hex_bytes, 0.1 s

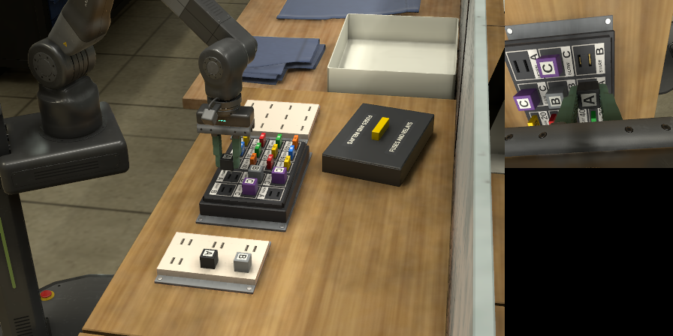R -85 863 1535, 0 100 -1, -97 0 22, 27. Base. Camera 963, -2 50 87, 100 4 0

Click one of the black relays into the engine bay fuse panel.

7CA7EB84A800800800FFF800800800
